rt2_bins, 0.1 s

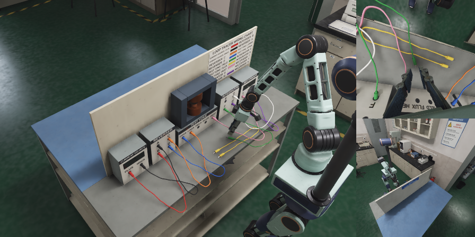R 460 -36 894, 23 13 -96, -49 87 1, 24. Base. Camera -149 966 2096, 51 -50 -70, -70 -72 0

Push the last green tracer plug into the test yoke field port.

0 128 128 125 128 128 126 210 128 128 128
